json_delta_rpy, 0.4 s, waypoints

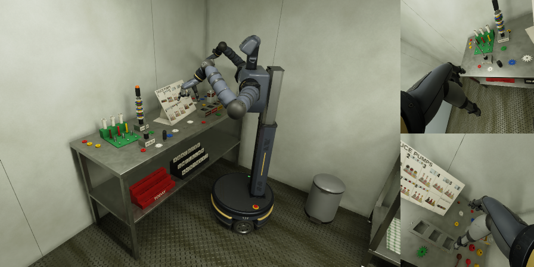R 330 -430 1185, 0 0 -100, 87 -50 0, 96, tips 15 -12 123, 21 106 124, 4 106 125, -13 107 122, -28 104 102. L 438 297 1164, 0 0 -100, -100 0 0, 72, tips 15 12 123, 16 -106 124, 6 -43 74, -10 -40 66, -21 -39 60. Base. Camera 309 1593 1613, 4 -89 -46, -100 -5 2

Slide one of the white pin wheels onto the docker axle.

{"right": {"position": {"x": 0.4, "y": -0.4, "z": -0.2}, "rotation": {"roll": 0.0, "pitch": 0.1, "yaw": 0.0}, "thumb": {"thumb_x": 0.0, "thumb_y": 0.1, "thumb_z": 0.0}}, "left": {"position": {"x": 1.0, "y": -1.2, "z": 0.2}, "rotation": {"roll": 0.0, "pitch": 0.1, "yaw": 0.0}, "grip": 0.74, "thumb": {"thumb_x": -0.1, "thumb_y": -0.3, "thumb_z": 0.1}, "index": {"index_x": 0.9, "index_y": -0.2, "index_z": 0.4}, "middle": {"middle_x": 0.3, "middle_y": 0.2, "middle_z": 0.8}, "ring": {"ring_x": 0.0, "ring_y": -0.1, "ring_z": 0.0}, "little": {"little_x": 0.4, "little_y": 0.0, "little_z": -0.1}}, "base": {"forward": 0.7, "left": 0.0, "turn_left": -5.4}}
